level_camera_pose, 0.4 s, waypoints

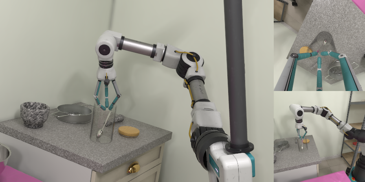R -47 562 1911, 13 95 28, -92 0 40, 13, tips 0 -14 199, 11 6 199, -11 6 199. Base. Camera 713, 4 24 97, 99 -15 0
R488641728513595528408500540013t500500500i500500500m500500500 B500500500

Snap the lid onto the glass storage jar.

R489635728512595528409500541033t500488500i511507500m489507500
